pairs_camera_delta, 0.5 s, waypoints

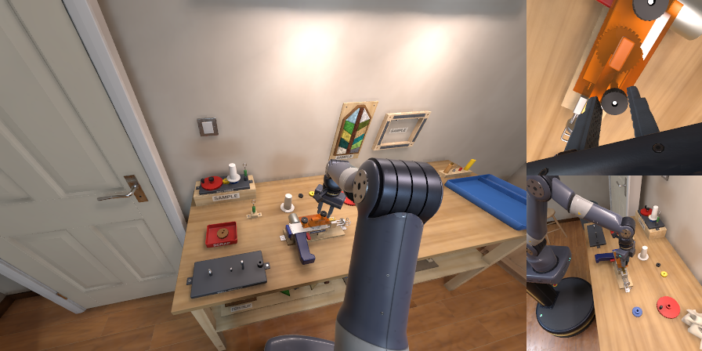R 259 159 748, -1 80 60, -82 -35 45, 31. Base. Camera 1501, 0 -81 -59

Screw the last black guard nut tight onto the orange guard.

position x=-1 y=-1 z=+1 rotation rx=+0.3 ry=-54.4 rz=-40.6
